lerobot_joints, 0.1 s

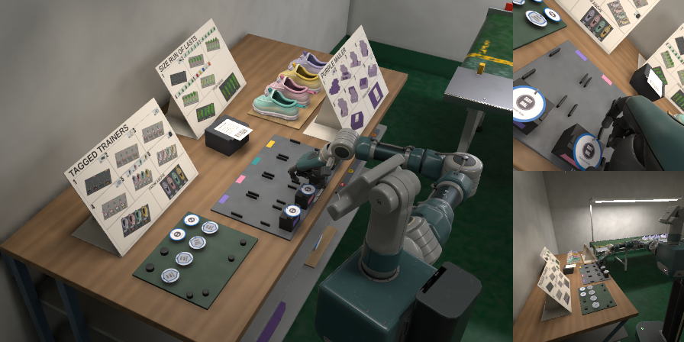R joints 45 81 -49 104 77 -51 3, 524 -381 905, 2 -7 -100, 95 30 0, 35, tips 15 12 111, 15 81 112, 6 43 74, -10 40 66, -21 39 60. Torso joints 650. Base. Camera -296 718 2115, 52 -55 -65, -72 -69 0
{"j1.pos": 45.3, "j2.pos": 81.5, "j3.pos": -48.7, "j4.pos": 103.6, "j5.pos": 76.9, "j6.pos": -51.5, "j7.pos": 3.3, "grip.pos": 37, "thumb_x.pos": 14.9, "thumb_y.pos": 11.9, "thumb_z.pos": 110.8, "index_x.pos": 15.0, "index_y.pos": 81.0, "index_z.pos": 111.7, "middle_x.pos": 6.4, "middle_y.pos": 43.1, "middle_z.pos": 74.0, "ring_x.pos": -9.6, "ring_y.pos": 40.5, "ring_z.pos": 66.0, "little_x.pos": -21.2, "little_y.pos": 39.2, "little_z.pos": 59.6, "t1.pos": 650.1, "forward.pos": 0.0, "left.pos": 0.0, "turn_left.pos": 0.0}

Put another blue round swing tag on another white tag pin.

{"j1.pos": 49.5, "j2.pos": 74.5, "j3.pos": -48.7, "j4.pos": 102.7, "j5.pos": 75.9, "j6.pos": -57.3, "j7.pos": 1.3, "grip.pos": 37, "thumb_x.pos": 14.9, "thumb_y.pos": 12.0, "thumb_z.pos": 110.8, "index_x.pos": 15.2, "index_y.pos": 80.7, "index_z.pos": 111.3, "middle_x.pos": 6.4, "middle_y.pos": 43.1, "middle_z.pos": 74.1, "ring_x.pos": -9.6, "ring_y.pos": 40.5, "ring_z.pos": 66.1, "little_x.pos": -20.9, "little_y.pos": 39.3, "little_z.pos": 59.0, "t1.pos": 650.0, "forward.pos": 0.0, "left.pos": -0.1, "turn_left.pos": 0.0}
